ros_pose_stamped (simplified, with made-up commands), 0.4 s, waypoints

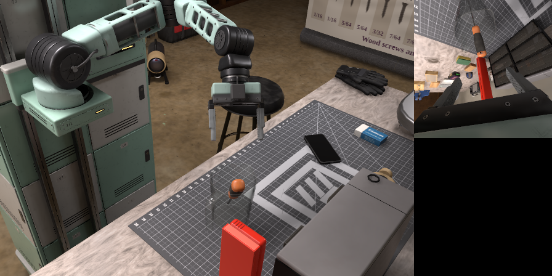R 661 67 282, 48 -44 -75, 67 74 0, 100. Camera 1117 -528 819, -55 59 -59, 72 69 2
pose: {position: {x: 0.6607, y: 0.0671, z: 0.2815}, orientation: {x: 0.338, y: 0.873, z: -0.128, w: 0.327}}
gripper: {position: 0.0996}

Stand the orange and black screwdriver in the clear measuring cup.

pose: {position: {x: 0.6571, y: 0.0697, z: 0.3020}, orientation: {x: 0.338, y: 0.873, z: -0.128, w: 0.327}}
